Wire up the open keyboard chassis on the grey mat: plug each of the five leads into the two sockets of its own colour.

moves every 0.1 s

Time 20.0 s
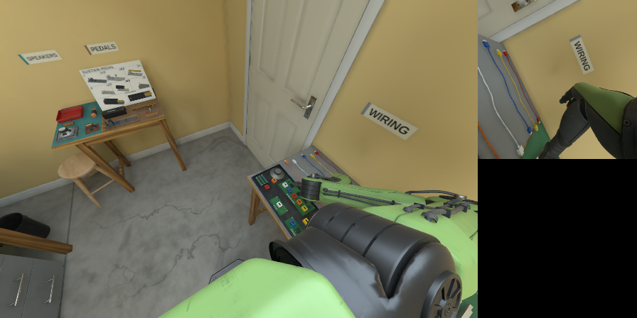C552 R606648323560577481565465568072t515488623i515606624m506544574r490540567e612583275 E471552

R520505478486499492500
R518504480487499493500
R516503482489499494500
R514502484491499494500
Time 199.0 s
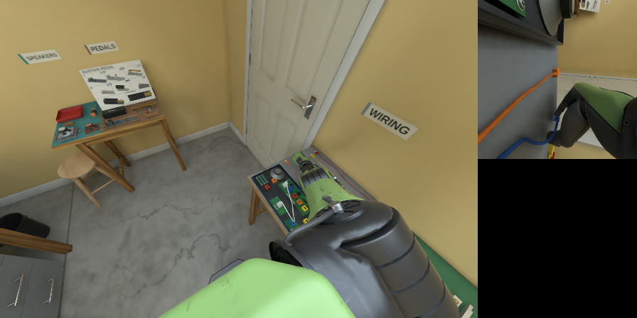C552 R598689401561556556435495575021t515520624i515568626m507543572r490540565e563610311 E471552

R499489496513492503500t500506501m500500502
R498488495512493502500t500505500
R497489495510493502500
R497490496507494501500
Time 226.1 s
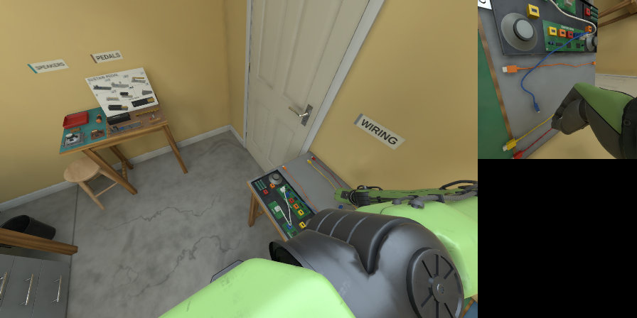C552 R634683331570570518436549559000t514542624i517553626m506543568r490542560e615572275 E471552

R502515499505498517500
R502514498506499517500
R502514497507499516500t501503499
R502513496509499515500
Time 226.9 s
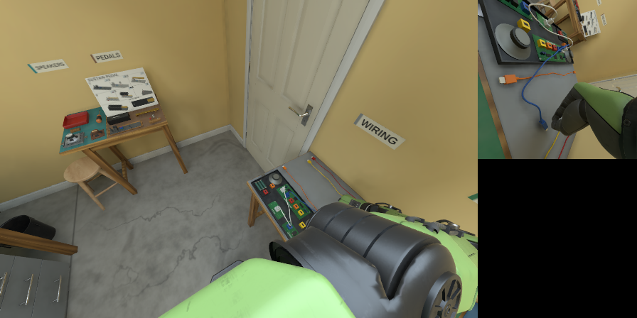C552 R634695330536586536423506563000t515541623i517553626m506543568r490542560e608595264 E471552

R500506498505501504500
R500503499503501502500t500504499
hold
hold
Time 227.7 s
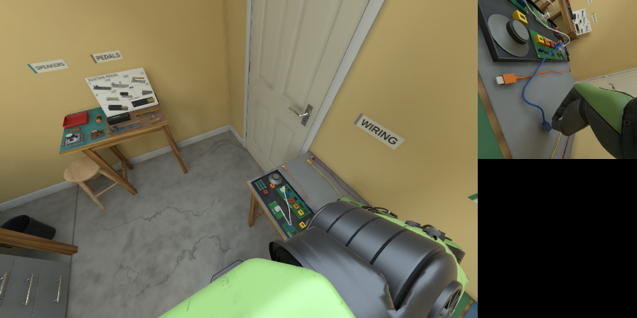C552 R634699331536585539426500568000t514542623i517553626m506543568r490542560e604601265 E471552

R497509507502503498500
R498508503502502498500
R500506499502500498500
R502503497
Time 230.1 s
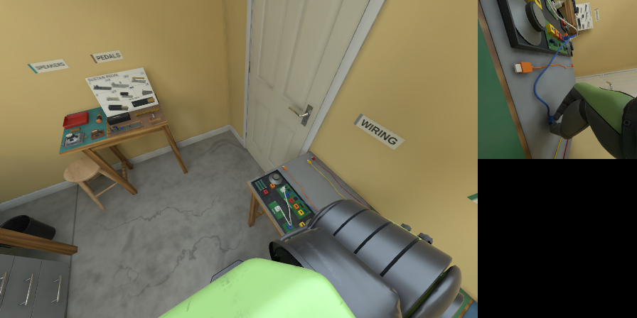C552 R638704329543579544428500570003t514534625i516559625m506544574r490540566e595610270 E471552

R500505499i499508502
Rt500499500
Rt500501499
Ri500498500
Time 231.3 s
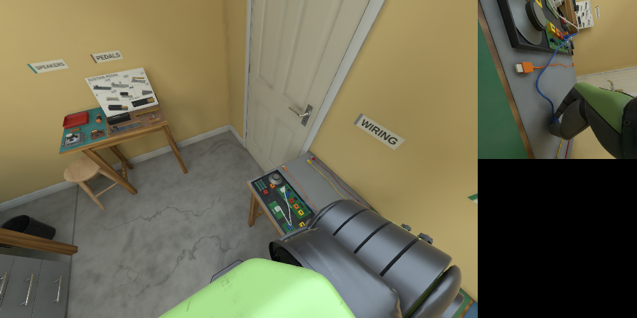C552 R638704328543580542430500571005t515533625i515561625m506544574r490540566e595610269 E471552

R499488502495501506500
R497488503496500505500
R495493505
R494499505
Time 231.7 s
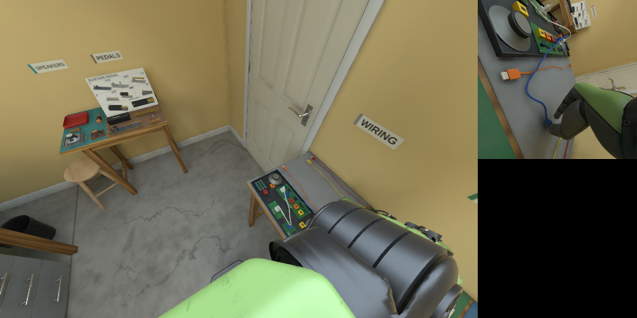C552 R636701330538584538430500571005t515533625i515561625m506544574r490540566e601604266 E471552

R495503504
R498504501501500499500
R501504498
R502502497
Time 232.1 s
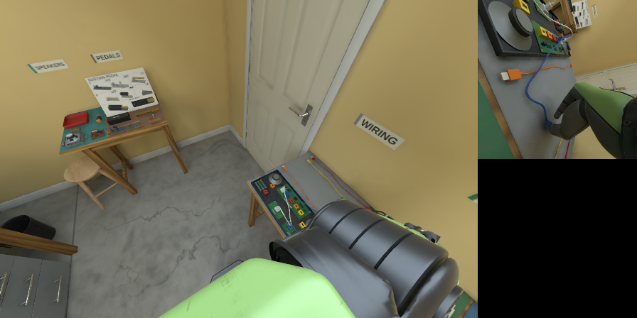C552 R636702330539584538430500571005t515533625i515561625m506544574r490540566e600605266 E471552

R503502497501500499500
R503502497
R503502497
R502502497501500499500
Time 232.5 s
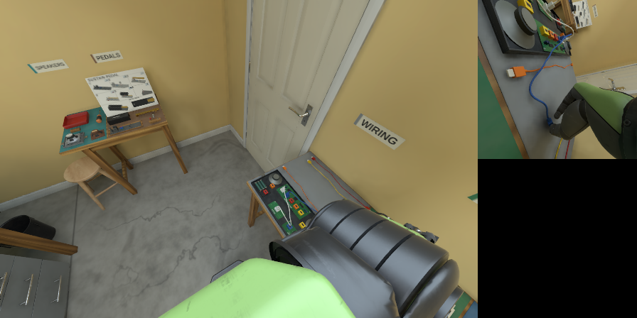C552 R637703329540583539430500571005t515533625i515561625m506544574r490540566e599606267 E471552

R502503497
R502503498501500499500i501496500
R501502499501500499500
R500502499i500495500
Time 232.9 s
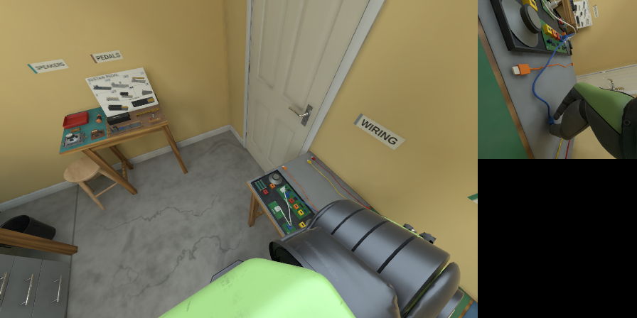C552 R638703328541581541430500571004t515532625i516558626m506544574r490540566e597608268 E471552

R500502499t501502500i500499500
Rt501507498i501496498m500500499r500500499
R501503499501500499500t501509497i501494497m500500497r500500497
R500505499t501508498
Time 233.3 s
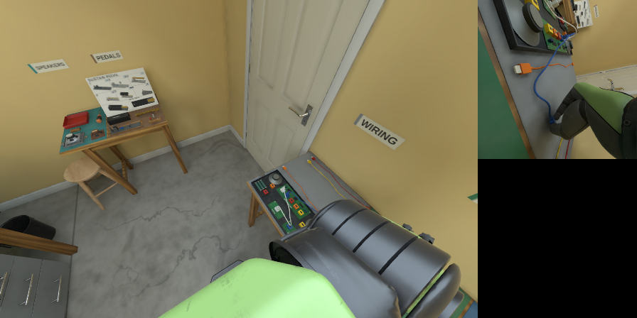C552 R638704328542580542430500571001t514535624i516558625m507544572r490540564e596609269 E471552

R500506499501501499500i501493498m500500497r500500497
R500507499501501498500m500500497r500500497
R500508498501501498500m500500497
R500508499501502498500m500500497r500501497
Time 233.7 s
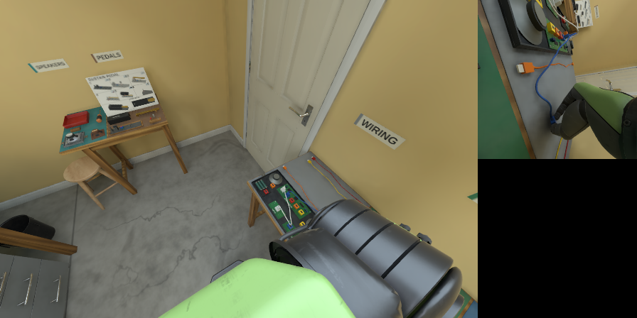C552 R639704329544578544430500572002t513535624i516558625m507544569r490540561e595611271 E471552

hold
R500508498m500500497
hold
hold
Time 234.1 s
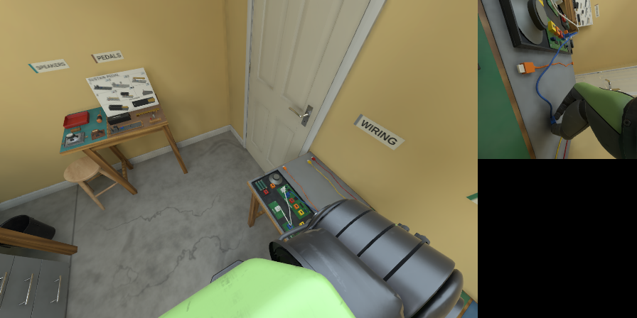C552 R639705329546577544431499572002t512535624i516558625m507544566r490541559e593613273 E471552

Rt502503499i501496499m500500501
Rt501500500i500499500
R501507498498500501500t500498500i500501500
hold
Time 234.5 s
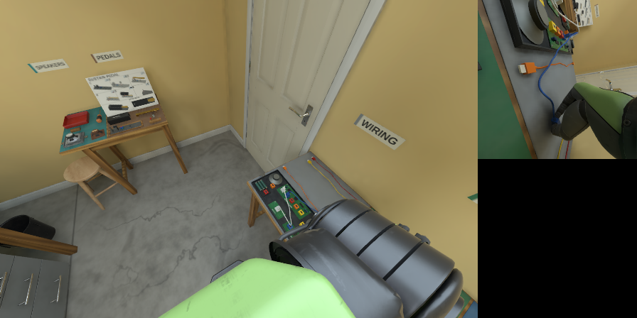C552 R638705328544578544431499572004t512534624i516560625m507544567r490541559e593612272 E471552

hold
hold
hold
Rt503504500i501496500m499499507r500499507
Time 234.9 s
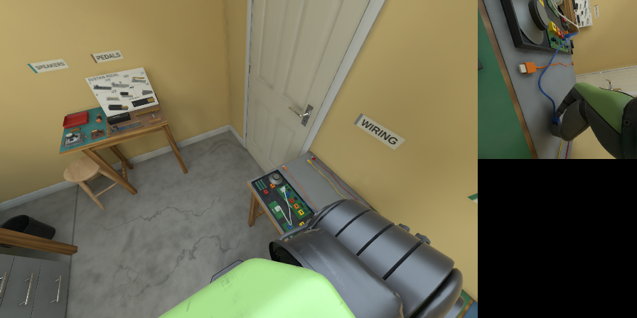C552 R638705328544578544431499572005t512533624i515561625m507544567r490541559e593612272 E471552

R500503498499500500500t503499500i500501500m500500504r500499506
R500503497i500501500m500500502r500499506
R500503497499500501500t501503500i501495500m500500503r500500502
Rt500503501i500496500
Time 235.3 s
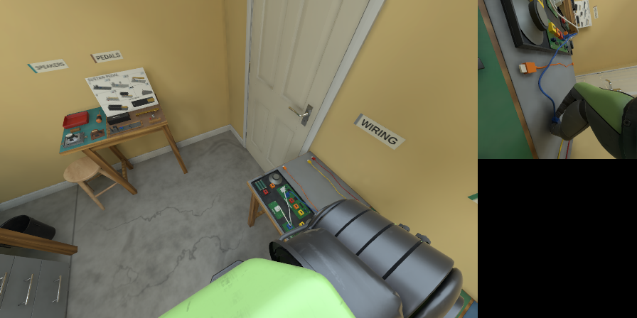C552 R638705328544579544430498572003t515535624i515561626m506543573r490540566e593612271 E471552

R499502497498500500500i501494500
Rt500504500i501492499
Rt500505500i501491499
Rt500502499i501494498
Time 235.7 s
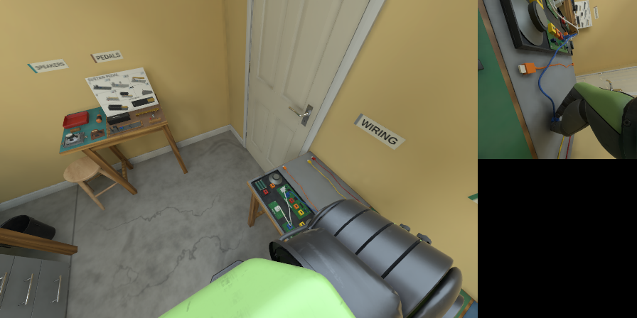C552 R638705328543579544430499571000t514537625i515560627m506543574r490540566e594611270 E471552

Rt501506498i502490497m500500498r500500499
Rt501509496i502487495m500500497r500500497
Rt501508497m500500497
Ri502486496m500500497r500500497
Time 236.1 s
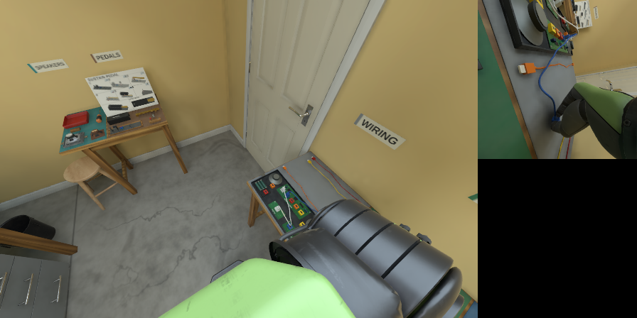C552 R638705328543579544430499571000t515539624i515559626m506544571r490540563e594611270 E471552

Rt501505498i502490497
R500501497498500501500t500502499i500497499m500500501r500500501
R500500497t500499500i500501500
Rt500498500i500502500
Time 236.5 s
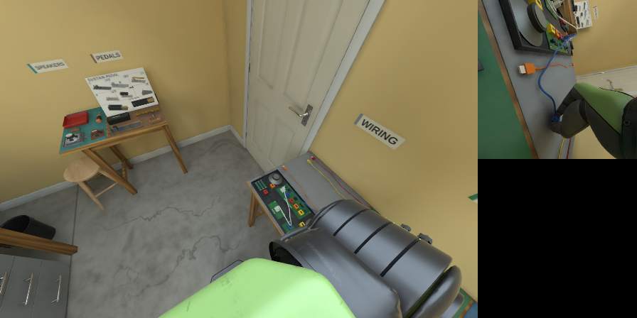C552 R637705327542580543430499571000t514537624i515561627m506544572r490540564e594611269 E471552

R499499498499500501500t500497500i500503499
R500494499495499501500
R500488501491499501500t500499500
R498485502489500499500t501499500i499500500m500500501r500500501
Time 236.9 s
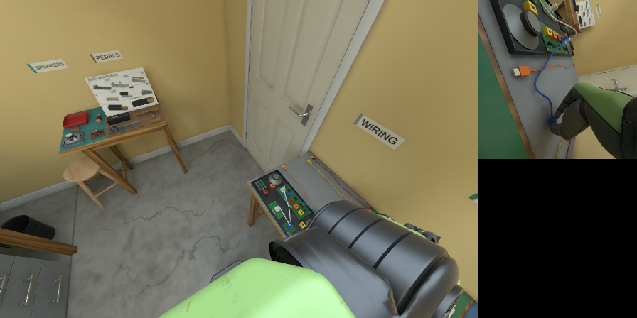C552 R637702327541584536429505571003t514535624i515563626m506544572r490540564e600605265 E471552

R494485501488501497500t501499501i500499500m500500502r500500502
R492487500489501495500t500498501i500498500
R492490500492501495500
R496495500496501497500
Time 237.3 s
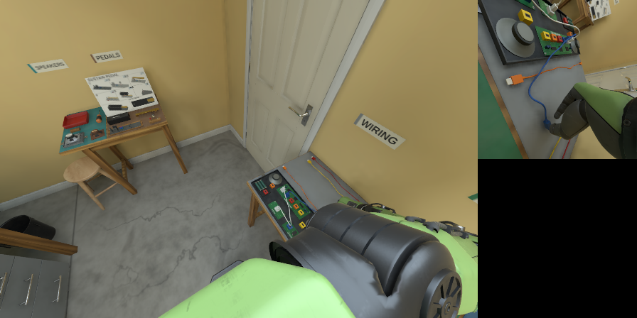C552 R635697327547585523431519570004t515533625i515561626m506544574r490540566e609592263 E471552

R499498500i500499500
hold
hold
hold
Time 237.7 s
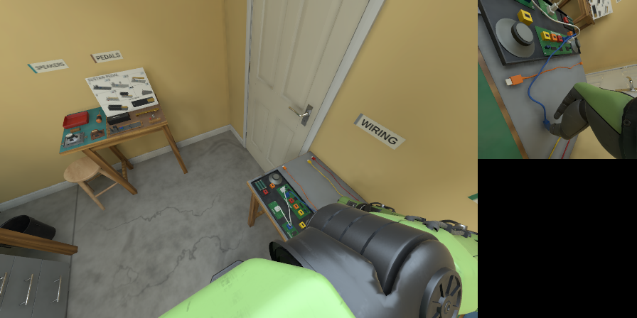C552 R635697327548585523432519570004t515533625i515561626m506544574r490540566e610591263 E471552

hold
hold
hold
hold
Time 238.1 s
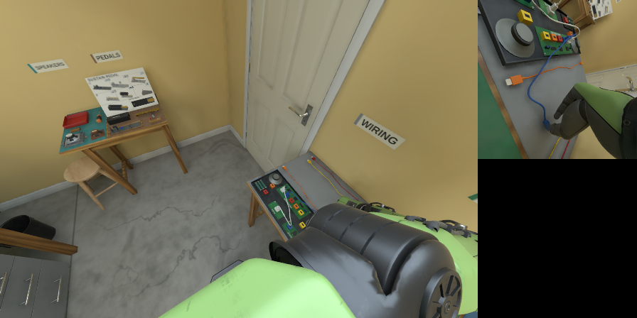C552 R635697327548585523432519570004t515533625i515560626m506544574r490540566e610591263 E471552

hold
hold
R500503504501504498500
R501507508502507497500
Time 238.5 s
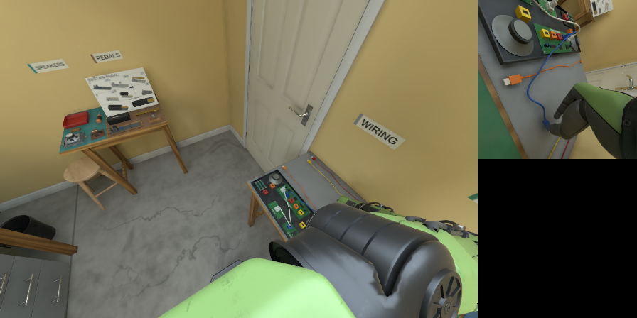C552 R635698328550584522434520573004t515533625i515560626m506544574r490540566e609592263 E471552

R501509508502508498500
R500510505502507499500
R499509503502503499500
R499508500
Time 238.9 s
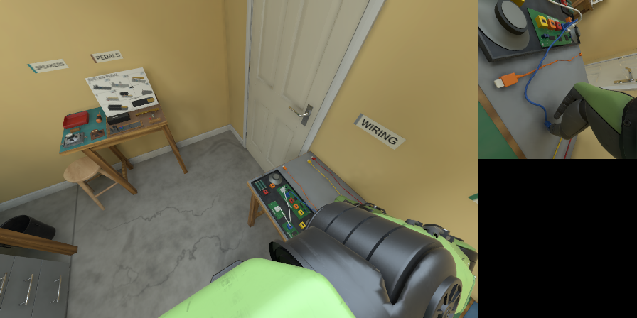C552 R635702330553582521440519578004t515533625i515560626m506544574r490540566e606598264 E471552

R501504498
R502502496t501500500
R503501496
R503501496
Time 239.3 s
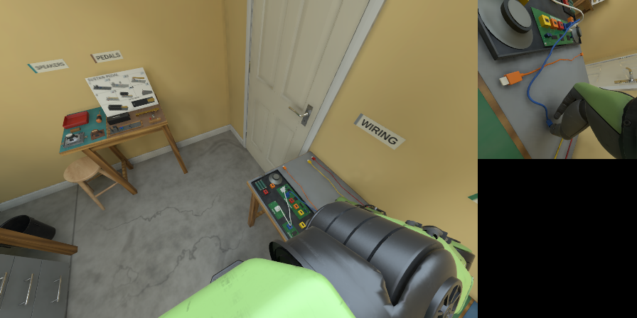C552 R636702328553582521440519578004t514533624i515560626m506544574r490540566e605599263 E471552

R503502496
R503502496t502500500
R502502496
R502502497
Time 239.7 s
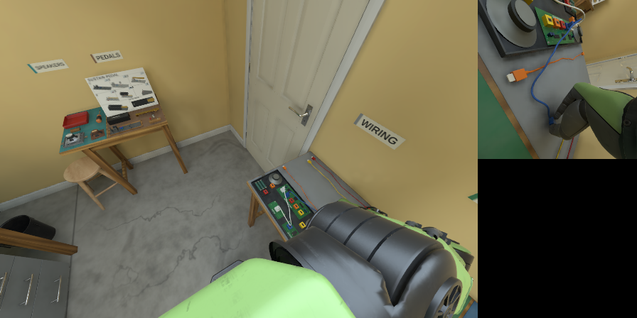C552 R637703327553583520440519578005t515533625i515561626m506544574r490540566e605600263 E471552

R502502497
R501502498
R501503498501500500500
R501504498501500501500t500501499i500499499
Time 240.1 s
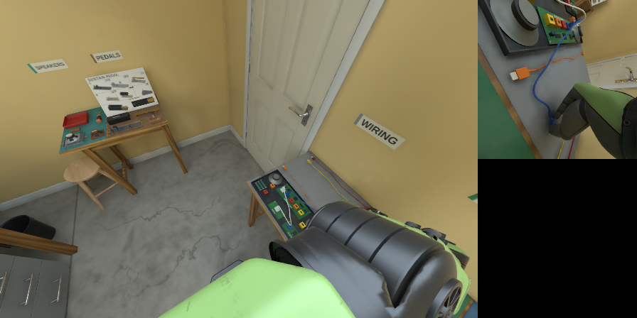C552 R638704326552582522440518578006t516532625i515561626m506544574r490540566e604601263 E471552

R502504497502500503500t500502499
R502505497504500505500
R502505496505501507500i500498499
R502506495505501507500t500510497i501492498m500500499r500500499
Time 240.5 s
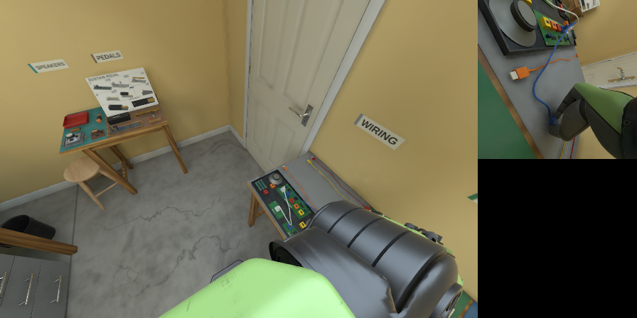C552 R639705326546585527439508579006t516532624i516561625m506544574r490540566e602604265 E471552

R501506496504501505500t502518494i503484495m500500497r500500497
R501506496t502525491i504477491
R501505496500500500500i504477490m500500497r500500497
Rt503522492i504478491m500500497r500500497
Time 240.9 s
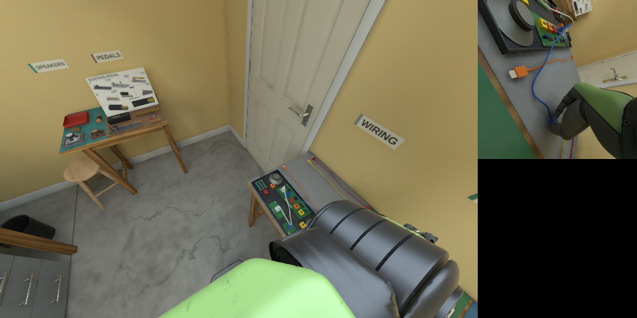C552 R640704327543585531438502578002t514535624i519560625m507544570r490540562e599607267 E471552

Rt502519493i501480492m500500497
Rt503517494i499483494m500500497r500501497
Rt503515495i500485495m500500497
Rt503513496i502487496m500500497r500501497
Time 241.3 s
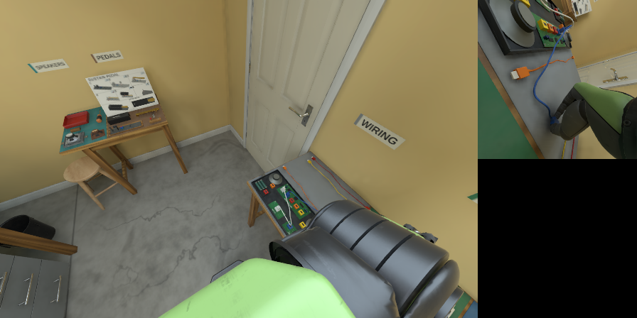C552 R639705327543585531438502578003t514534624i516560625m507544566r490541559e599607267 E471552

Rt502509497i502491497r500500499
R499505496498501500500t500503499i500497499m500500501r500500501
R498505496t500499500i500501500m500500502
R497505496498501501500
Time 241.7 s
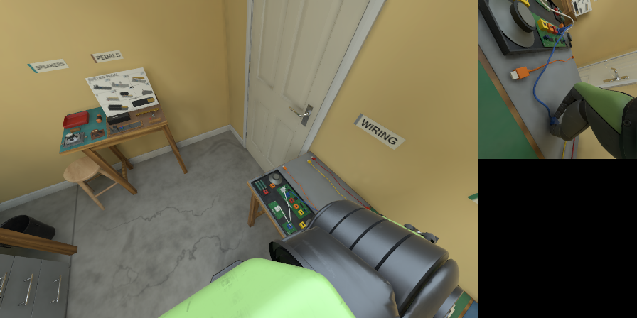C552 R639705326543585530438503579005t513532624i516560625m507544567r490541559e599607266 E471552

R496505496
hold
hold
Rt502501500i500503501m500500503r500499503
R497505495t502510498i501494499m499499506r500499506
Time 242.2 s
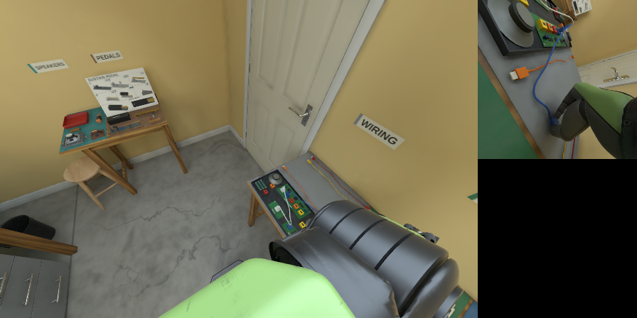C552 R639705327543585530439503579006t514531624i516560625m507544568r490541560e600606266 E471552

R497504495t503519494i503486495m500500503r500500503
R498501496498500501500t503526490i504478491m500500497r500501498
R500497497498499502500m500500497r500500497
R501491498497498502500m500500497r500500497
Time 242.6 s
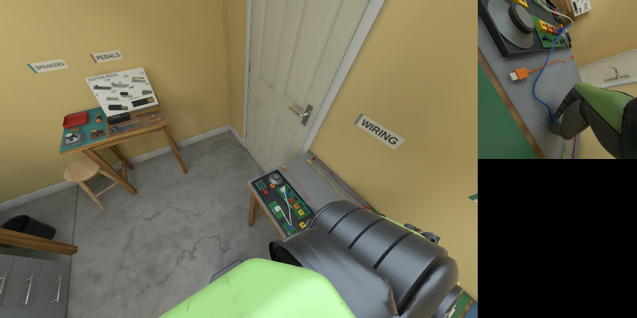C552 R638704325541586529438503579002t514535624i516560625m507544568r490541561e600605265 E471552

R501486499496498502500t503520492i504480492m500500497r500501497
R500484500496498502500t502512496i502488496r500501497
R500486500497498502500t502509497i501490497m500500497r500501497
R500491501498499501500m500500497
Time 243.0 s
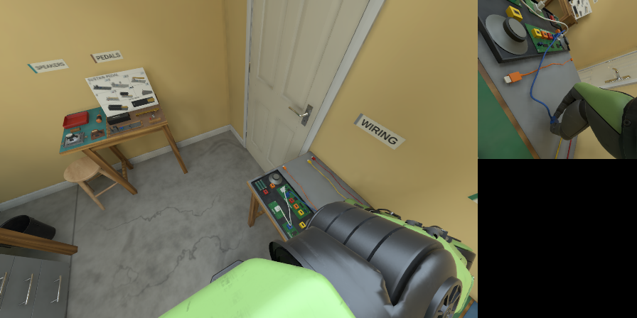C552 R639699325538589526436505577003t515535624i516561625m507544565r490542557e606598264 E471552

R499497500m500501498r500501498
R499499500
R499499499500500500500
hold
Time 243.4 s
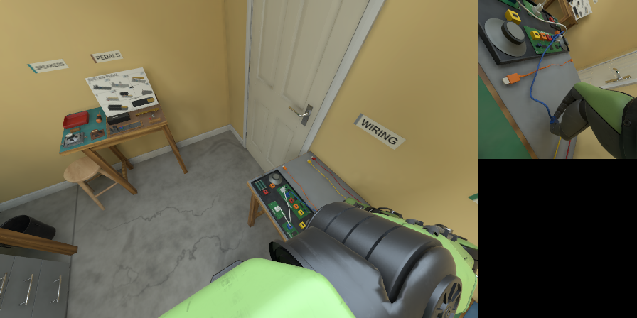C552 R638698325537589525436506576003t515535624i516561625m507545563r490543555e607597264 E471552

R500500500
R500498500500499501500
R495487498499496507500
R491473497497492514500
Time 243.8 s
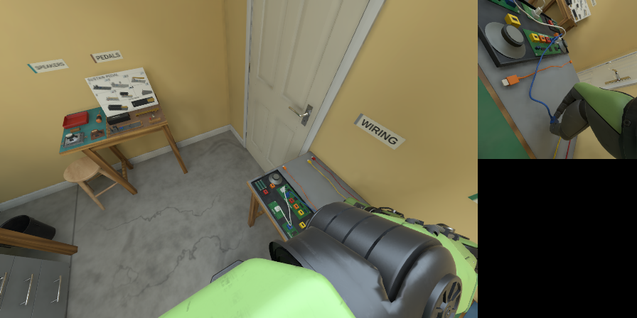C552 R637696325533591525434503575003t515535624i516561625m507545563r490543555e608595264 E471552

R486462495494490519500t501511497i501488496
R482456494491489522500t502514496i502486495
R479454494487489522500t502516494i503484494
R476454495484490522500t502519493i503482493
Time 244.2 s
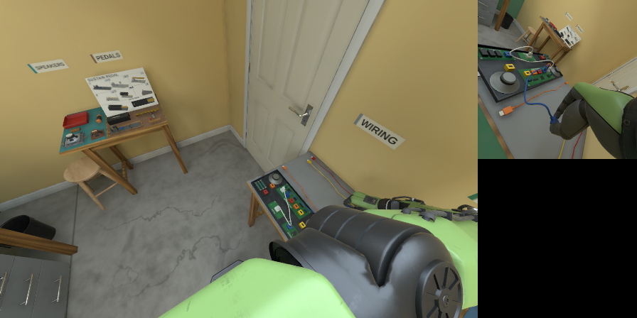C552 R630679323502599516424491564003t515535624i516560625m507545563r490543555e614581269 E471552

R474455494482491521500t502521492i503479492
R472457493481492520500t503523491i504477490
R469460493480493520500
R466464492479494519500
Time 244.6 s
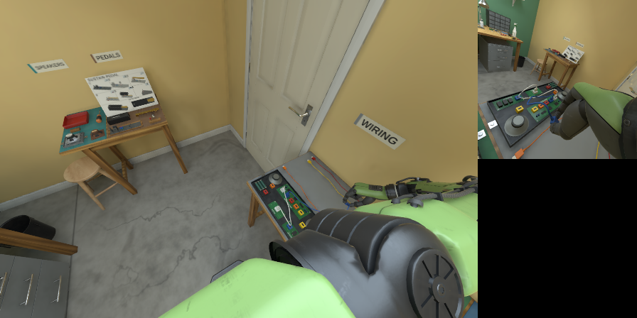C552 R617661319472595488420485559002t515535624i516560625m507545563r490543555e615570279 E471552

R463468491479495519500m500500499
R460473489479497518500
R457479488479499518500
R455485487480501516500
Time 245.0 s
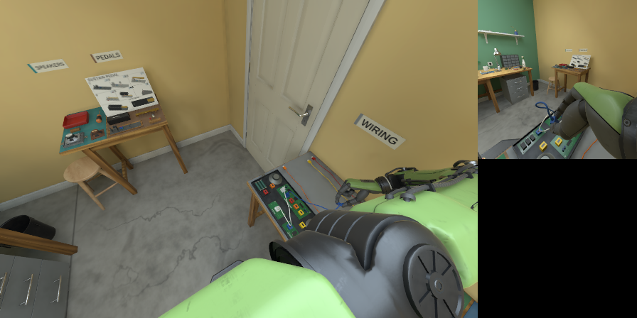C552 R600649314451577459422482560002t515535624i516560625m507545562r490543555e614566284 E471552

R453493486482503514500
R452500484484506512500t503521492i504480492
R453509484485510509500t503523490i504477490
R456517485487514505500t503523491
